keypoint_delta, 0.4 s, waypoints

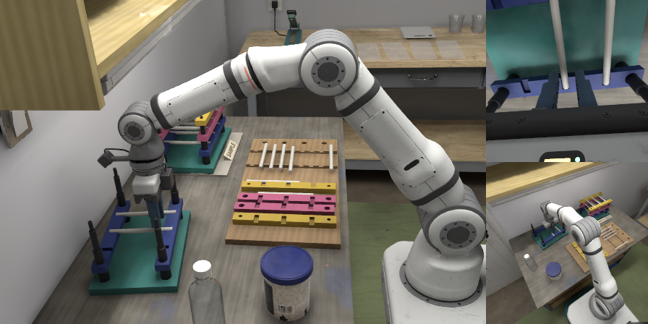R -222 616 881, 1 100 0, 4 0 100, 22. Base. Camera 706, -3 49 87, 100 6 0

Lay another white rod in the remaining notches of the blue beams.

R604494570480499505518499495 B500500500
